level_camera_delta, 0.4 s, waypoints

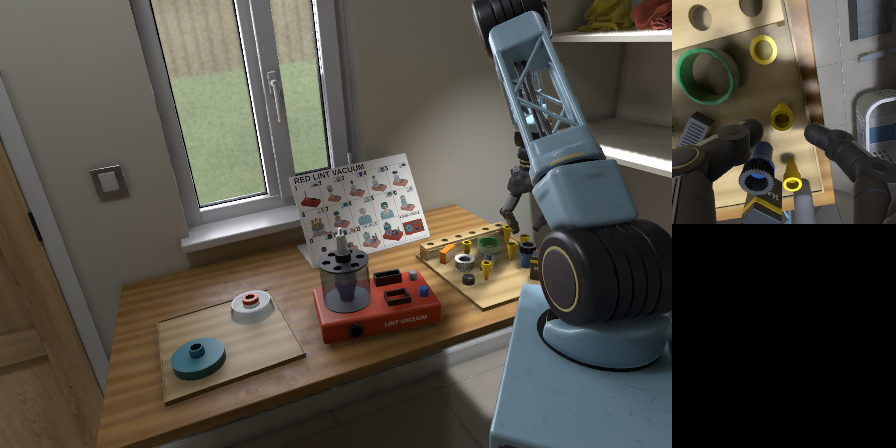R 502 603 1243, 0 100 1, 100 0 7, 40, tips 0 -33 176, 30 125 157, 0 31 178, -30 125 157. Base. Camera 699, -4 40 92, 99 10 0

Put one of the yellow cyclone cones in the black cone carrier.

R496526501500500500489t500508500i500500499m500493500r500500500 B500500500
